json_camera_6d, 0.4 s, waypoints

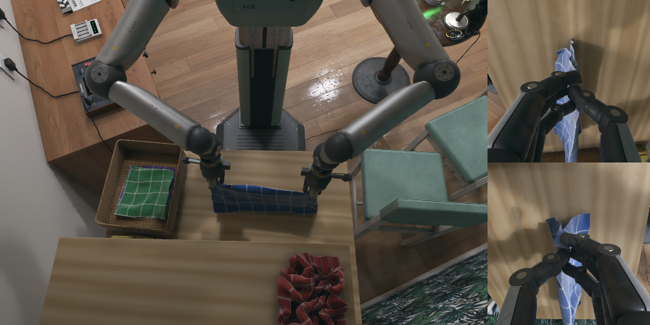R -98 58 1156, 1 45 89, 11 -89 45, 0, tips 0 -9 145, 23 -2 145, 0 8 148, -23 -4 145. L 227 89 1118, 1 46 89, -20 87 -45, 0, tips 0 9 145, 23 5 144, 0 -7 149, -23 4 144. Base. Camera 2008, -3 -38 -93
{"right": {"position": [-0.098, 0.058, 1.156], "rotation": [-0.994, -0.091, 0.062, 0.109, -0.887, 0.449], "gripper": 0.000, "thumb": [0.000, -0.009, 0.145], "index": [0.023, -0.002, 0.145], "middle": [0.000, 0.008, 0.148], "ring": [-0.023, -0.004, 0.145]}, "left": {"position": [0.227, 0.089, 1.118], "rotation": [0.979, 0.177, -0.098, -0.202, 0.870, -0.450], "gripper": 0.000, "thumb": [0.000, 0.009, 0.145], "index": [0.023, 0.005, 0.144], "middle": [0.000, -0.007, 0.149], "ring": [-0.023, 0.004, 0.144]}, "base": [0.000, 0.000, 0.000]}

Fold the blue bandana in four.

{"right": {"position": [-0.117, 0.041, 1.130], "rotation": [-0.981, -0.173, 0.091, 0.195, -0.847, 0.495], "gripper": 0.000, "thumb": [0.000, 0.001, 0.140], "index": [0.023, -0.001, 0.144], "middle": [0.000, -0.003, 0.144], "ring": [-0.023, -0.005, 0.144]}, "left": {"position": [0.203, 0.111, 1.088], "rotation": [0.950, 0.279, -0.142, -0.312, 0.818, -0.484], "gripper": 0.000, "thumb": [0.000, -0.003, 0.140], "index": [0.023, 0.004, 0.144], "middle": [0.000, 0.005, 0.144], "ring": [-0.023, 0.005, 0.144]}, "base": [0.000, 0.000, 0.000]}
